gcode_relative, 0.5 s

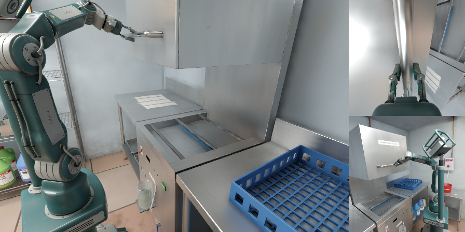R 422 166 569, 90 -18 -41, -40 7 -91, 23. Base. Camera 4 -653 541, 58 72 -38, 78 -63 1

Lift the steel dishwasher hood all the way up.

G91 G1 X5.1 Y2.3 Z-13.1 A-0.3 B-0.3 C-0.1 S56.3
